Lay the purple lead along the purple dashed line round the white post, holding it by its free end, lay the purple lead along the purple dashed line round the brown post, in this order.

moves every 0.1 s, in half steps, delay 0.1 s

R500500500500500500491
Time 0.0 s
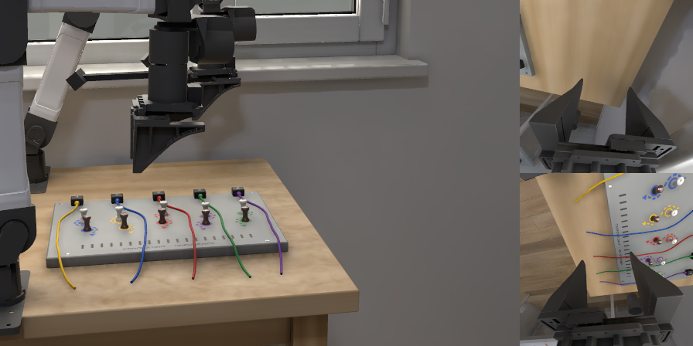C516 R449583566501600502482499598075 L460593696499600499482501598075

R515508499500490500500
R540518495500474500482
R571532493500458500500
R597544491500446500485
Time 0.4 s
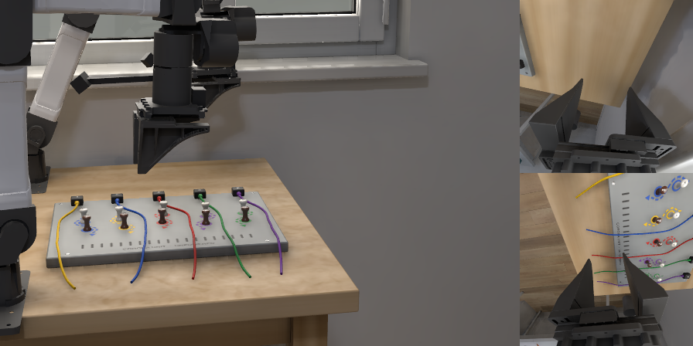C516 R454586565500600501470499595053 L460593696499600499482501598075

R612552490499436498500
R622560489499428498492
R625566490500424500500
R627572489500422500500
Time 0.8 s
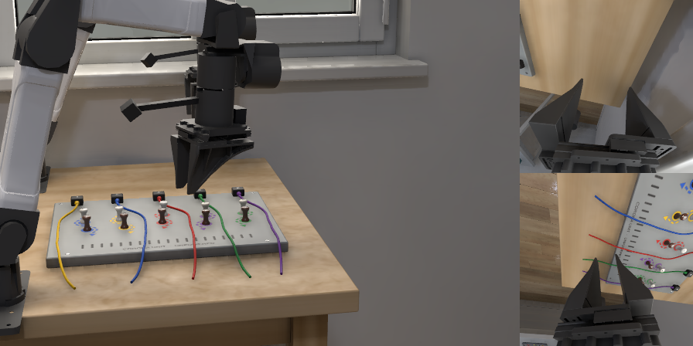C516 R473595563500600501435499576030 L460593696499600499482501598075

R622574489500422500500
R620574488500422500500
R611574488498426501500
R597574488498430501500
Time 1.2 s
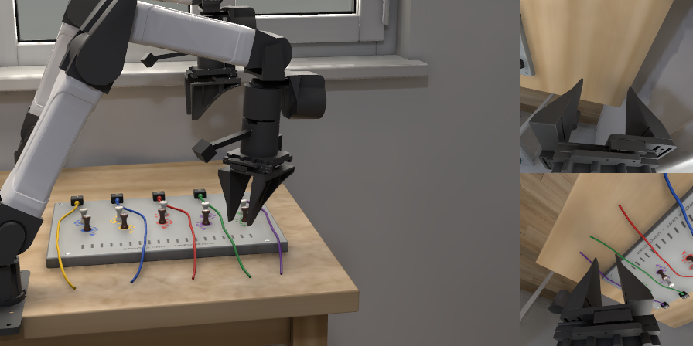C516 R493607561500600501408500539030 L460593696499600499482501598075

R574570491498436501500
R552564491500442500500
R533546494499458498500
R518530495
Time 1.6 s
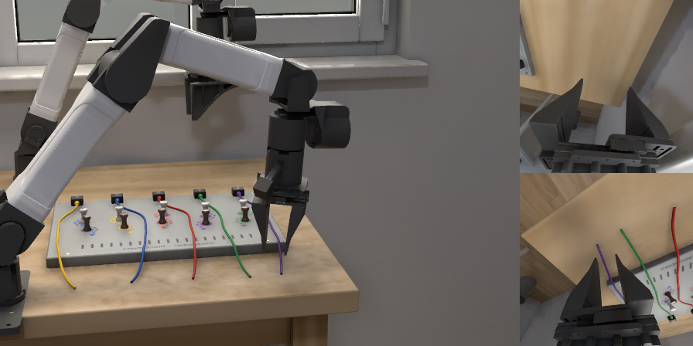C516 R503617560501600501400501506030 L460593696499600499482501598075

hold
R498516492
R495516491497498504494
R499528494
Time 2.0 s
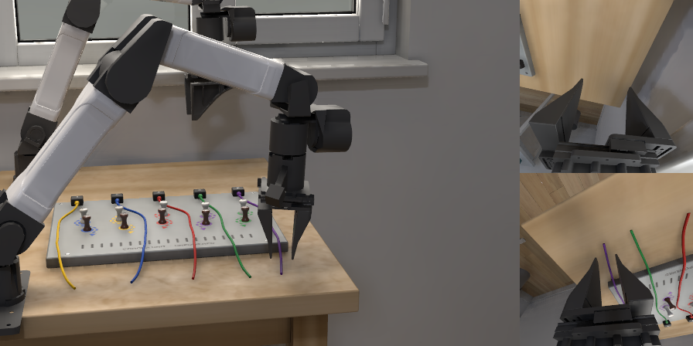C516 R504618560501600501400501502024 L460593696499600499482501598075

R504546498497498504496
R504554500
R504548498
R500534496498500501480
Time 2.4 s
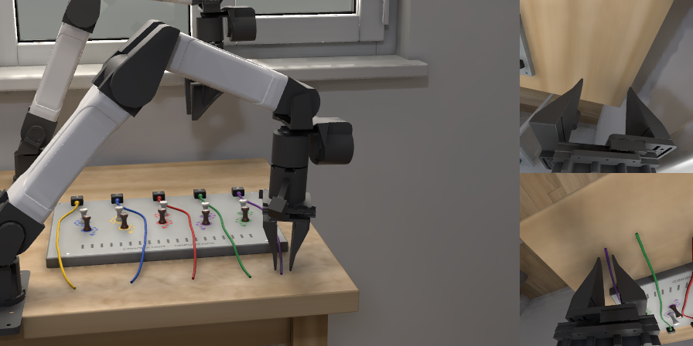C516 R504623561501600501400501502020 L460593696499600499482501598075

hold
hold
hold
R489486501498498510500
R495440507
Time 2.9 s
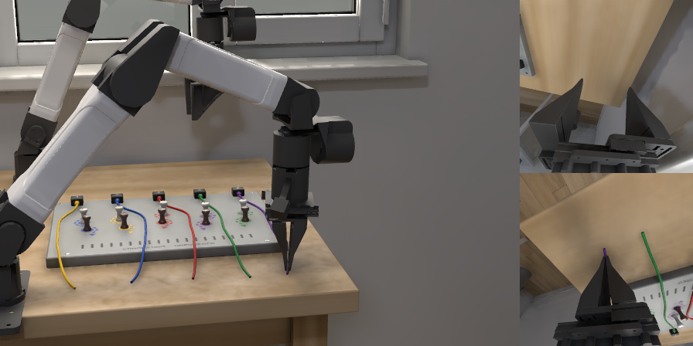C516 R506623561504600501400504502002 L460593696499600499482501598075

R497400511499494507500
R501384520502490499500
R493386526504482494500
R490384534507478487500
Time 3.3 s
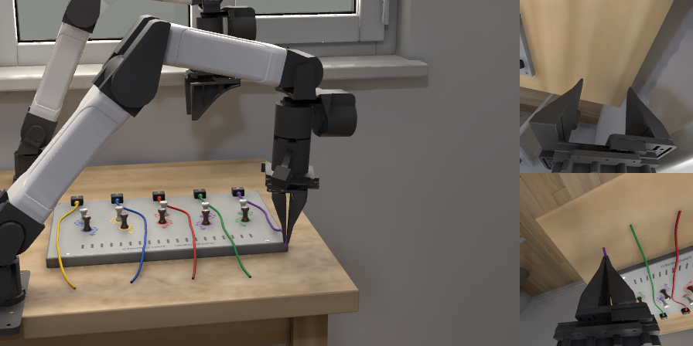C516 R505607562501600500400501499002 L460593696499600499482501598075

R494372537509476478500
R496362540511476469500
R488362542514478466500
R476372541515484468500
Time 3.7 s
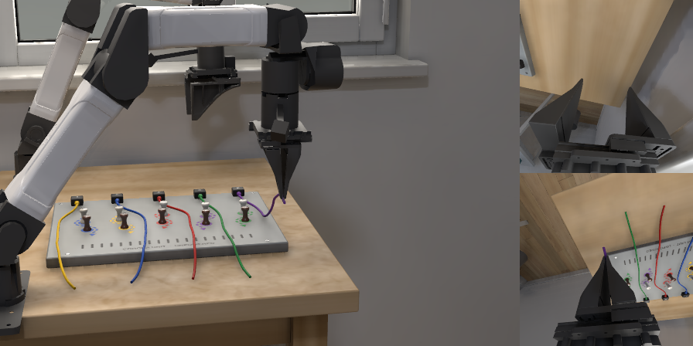C516 R504589568511599505402512486002 L460593696499600499482501598075

R455388539517492471500
R436404537518502477500
R413422531519514484500
R398442525519522493500
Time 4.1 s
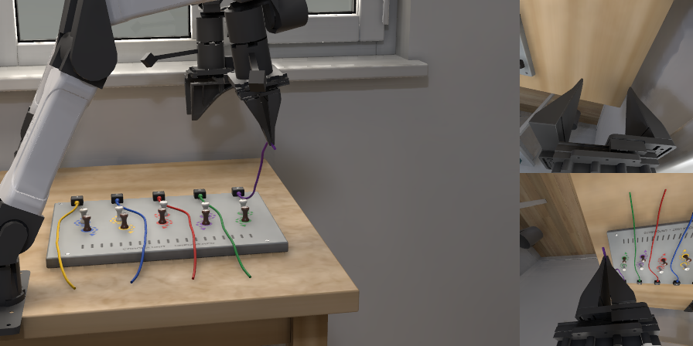C516 R496571575526596514405528485002 L460593696499600499482501598075

R388466514518526500500
R387490504514530506500
R388520492507530514500
R394546487501528520500
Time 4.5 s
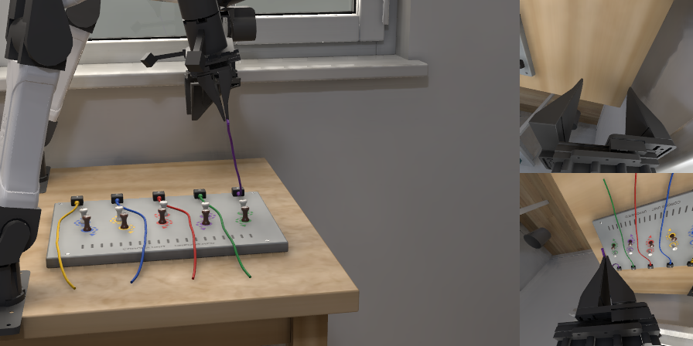C516 R477566578526595519404527502002 L460593696499600499482501598075

R405570486494524523500
R413582488489522526500
R418590493485520528500
R420590498484518526500
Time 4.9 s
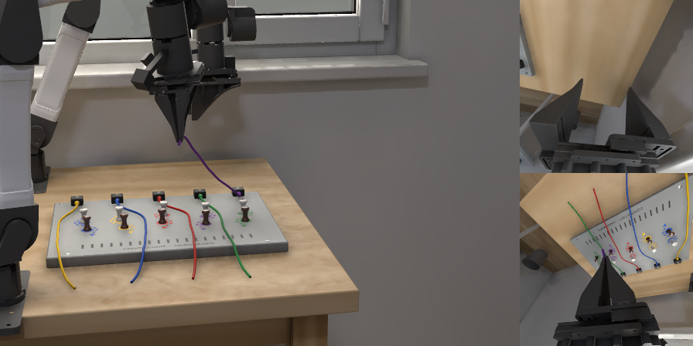C516 R461579576513598512402511515002 L460593696499600499482501598075

R429580498486516521500
R445566497488512513500
R464542496
hold
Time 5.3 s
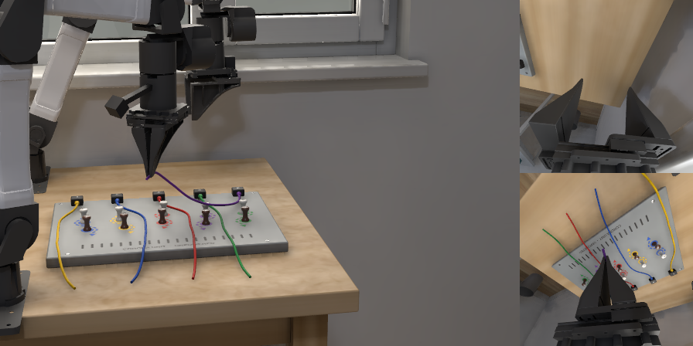C516 R450592576502600503403501523002 L460593696499600499482501598075

hold
hold
R485524497498502501500
R475548490
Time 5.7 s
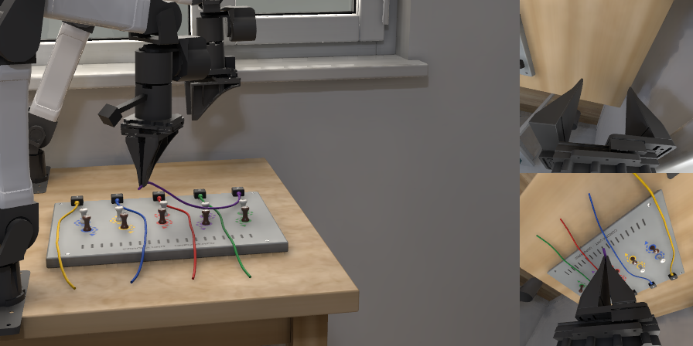C516 R449593576501600502403501524002 L460593696499600499482501598075

R476572474496500502500
R489582461498496501500
R516584447500488500500
R548578440499482498500
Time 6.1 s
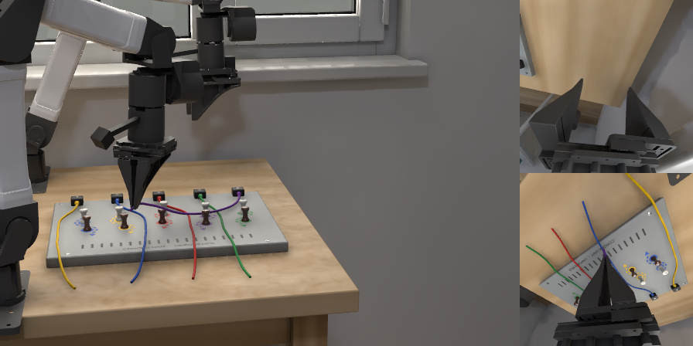C516 R446605572500600500403500522002 L460593696499600499482501598075

R582560445499476498500
R605544455498472501500
R620530463497470504500
R627518476498470501500
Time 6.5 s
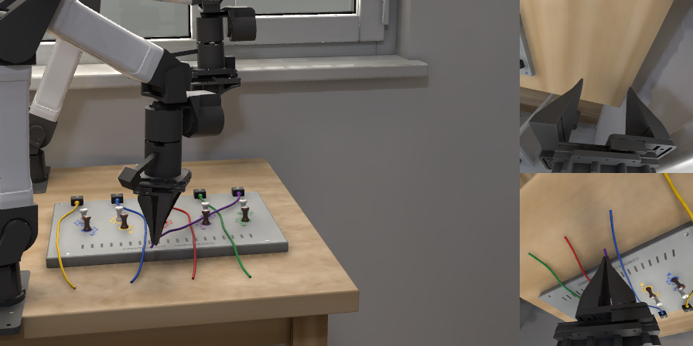C516 R459615563500600500400500509002 L460593696499600499482501598075

R616508485500474500500
R594508490500480500500
R556524496
R520540499
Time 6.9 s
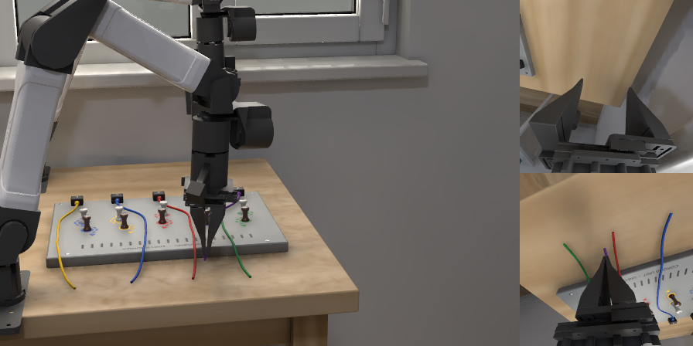C516 R478617560501600501400501494002 L460593696499600499482501598075

R503536501499498503500
R499524498
hold
hold
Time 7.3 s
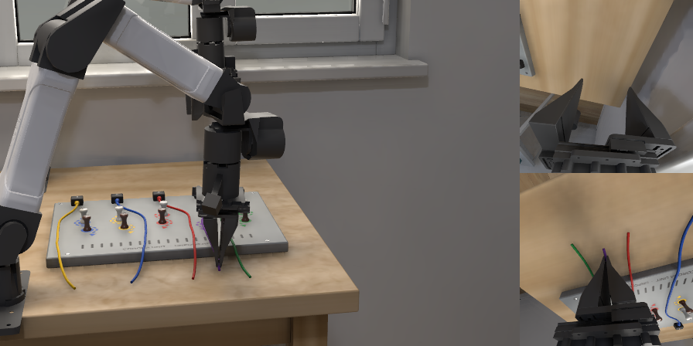C516 R479621561501600501400502493002 L460593696499600499482501598075

R495512494497500504518
hold
hold
hold
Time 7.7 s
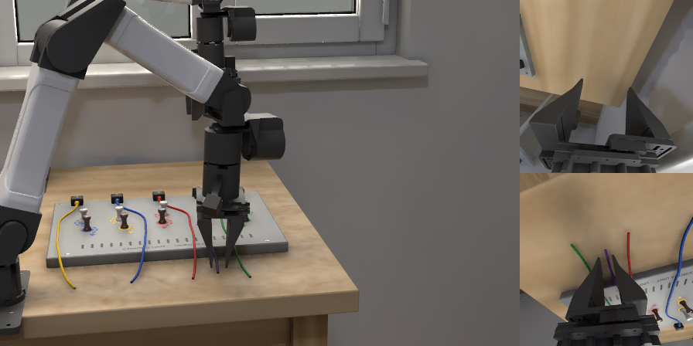C516 R479621561501600501400501493020 L460593696499600499482501598075

R495506494
R497482495
R499452494497498504530
R503416492
R509388491501500497540
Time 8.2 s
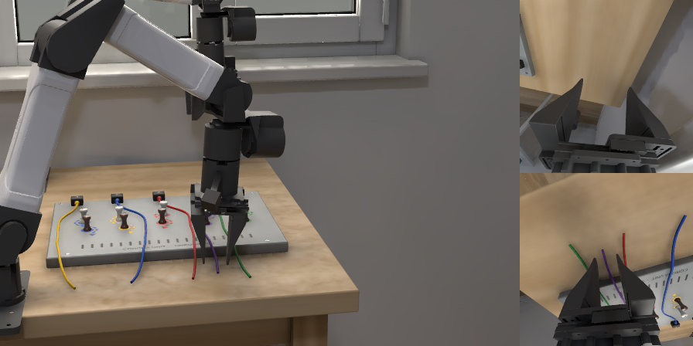C516 R478616560497600499400497492050 L460593696499600499482501598075

R511384490502500495525
R509396491
R506430495
hold
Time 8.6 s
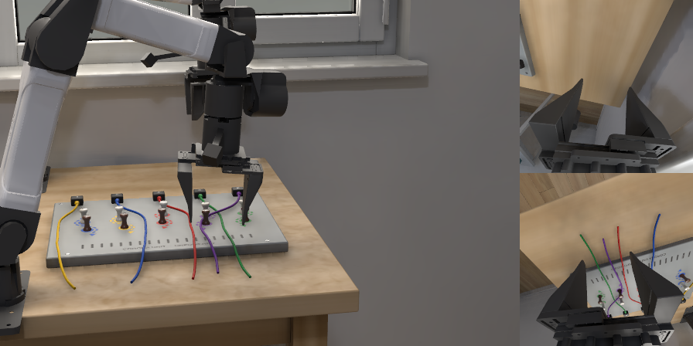C516 R479600559499600500400498493075 L460593696499600499482501598075

R503480496
hold
hold
hold
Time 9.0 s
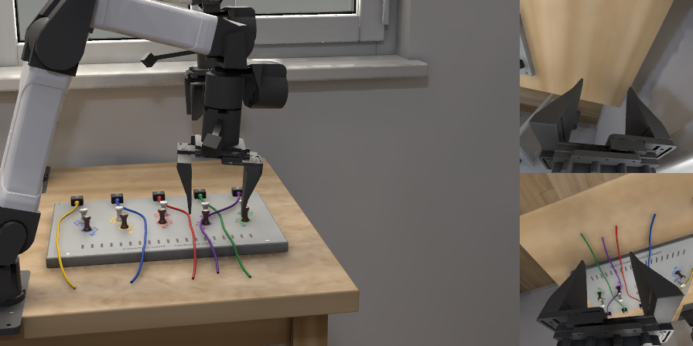C516 R479600559498600499400498493075 L460593696499600499482501598075

hold
hold
hold
hold
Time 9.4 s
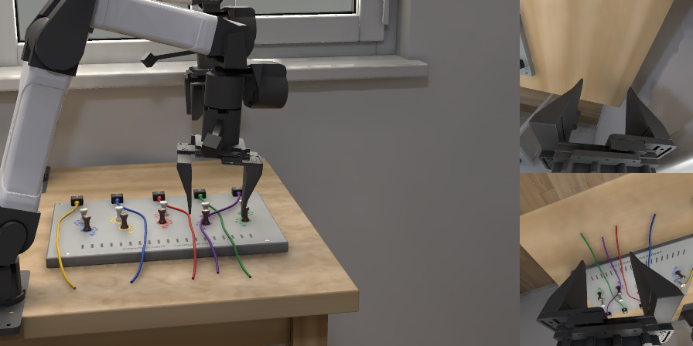C516 R479600559498600499400498493075 L460593696499600499482501598075

hold
hold
hold
hold
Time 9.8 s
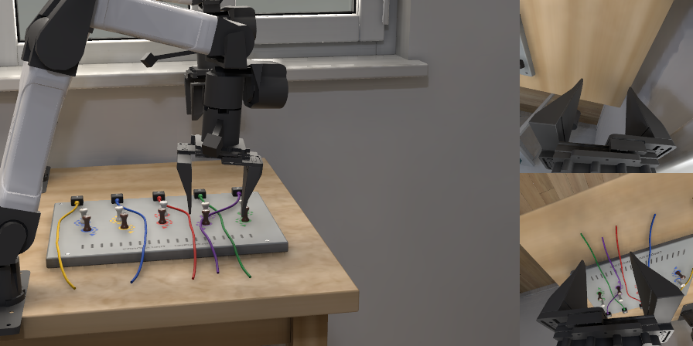C516 R479600559498600499400498493075 L460593696499600499482501598075

done
